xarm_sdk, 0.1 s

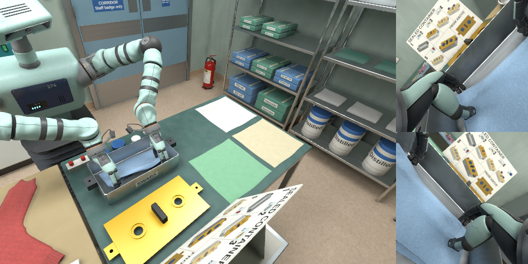R 548 75 863, 7 0 -100, 100 1 7, 40, tips 13 13 105, 18 66 106, 4 66 105. L 564 261 866, 8 0 -100, -100 -1 -8, 40, tips 12 -13 104, 18 -65 105, 4 -66 105. Base. Camera 1083 -24 1517, -56 52 -65, 64 76 6
right.set_servo_cartesian([547.7, 75.2, 862.7, 175.7, -0.1, 90.5])
right.set_gripper_position(426)
right.move_thumb(12.5, 12.9, 104.8)
right.move_index(17.8, 65.9, 105.8)
right.move_middle(3.8, 65.9, 105.5)
left.set_servo_cartesian([563.5, 261.3, 866.2, -175.3, -0.3, -89.4])
left.set_gripper_position(421)
left.move_thumb(12.5, -13.2, 104.2)
left.move_index(17.7, -65.5, 105.2)
left.move_middle(3.5, -66.0, 105.0)
base.move(0.0, 0.0, 0.0)

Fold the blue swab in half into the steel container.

right.set_servo_cartesian([547.9, 75.2, 862.6, 175.7, -0.1, 90.5])
right.set_gripper_position(306)
right.move_thumb(12.5, 18.9, 104.8)
right.move_index(17.8, 59.9, 105.8)
right.move_middle(3.7, 61.0, 105.5)
left.set_servo_cartesian([563.6, 261.4, 866.3, -175.3, -0.3, -89.4])
left.set_gripper_position(316)
left.move_thumb(12.5, -18.2, 104.2)
left.move_index(17.7, -60.5, 105.2)
left.move_middle(3.5, -61.1, 105.0)
base.move(0.0, -0.1, 0.0)
